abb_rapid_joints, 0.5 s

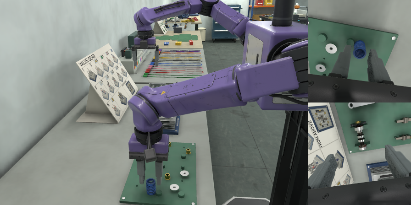R joints 130 40 48 87 -31 -95 -26, 555 -255 189, 0 0 -100, -100 3 0, 94. L joints 140 68 23 107 -56 -80 -43, 459 401 48, 0 0 -100, 100 -3 0, 34. Torso joints 699. Base. Camera 379 941 496, 11 -91 -39, -99 -11 -3
T_ROB_R: MoveAbsJ [129.9,40.2,48.3,87.4,-30.8,-95.3,-25.9], vmax, fine, tool0;
T_ROB_R: g_MoveTo 94.0;
T_ROB_L: MoveAbsJ [140.2,68.4,22.7,106.7,-55.9,-79.6,-43.4], vmax, fine, tool0;
T_ROB_L: g_MoveTo 34.2;
Set_torso [699.5];
Set_base [0.0,0.0,0.0];

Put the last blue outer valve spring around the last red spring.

T_ROB_R: MoveAbsJ [129.8,40.1,48.3,87.4,-30.8,-95.3,-26.0], vmax, fine, tool0;
T_ROB_L: MoveAbsJ [137.8,67.7,22.7,106.2,-57.4,-76.7,-44.2], vmax, fine, tool0;
